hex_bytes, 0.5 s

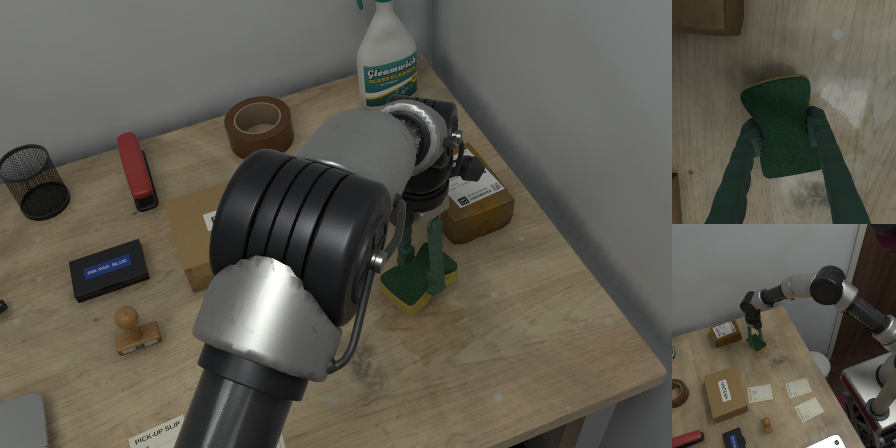R 40 809 609, 0 100 2, 63 1 -78, 42. Camera 862, -7 75 65, 100 9 0

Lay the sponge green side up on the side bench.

7DCD0F83880080080095E
